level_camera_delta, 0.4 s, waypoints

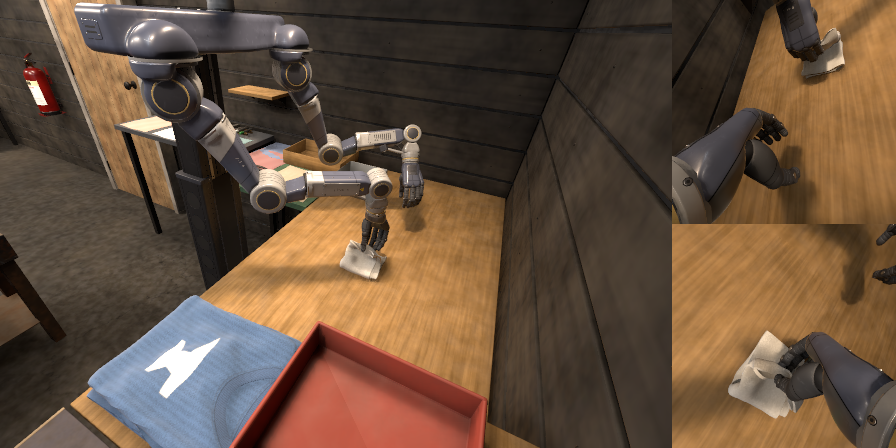R 125 607 781, -22 88 -41, 40 47 79, 4, tips 16 40 123, 20 59 125, 4 59 125, -13 55 122, -28 56 109. L 286 555 1020, 0 100 8, -8 -8 99, 53, tips 15 -13 124, 21 -81 125, 4 -81 125, -13 -81 122, -27 -83 109. Base. Camera 1469, 3 55 83, 100 -5 0

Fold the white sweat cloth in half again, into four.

R502523504491500504496t501514494i500490497m500495498r500500500l500501500 L500500499500499500499t499500500i500500500m500500500r500500500 B500500500
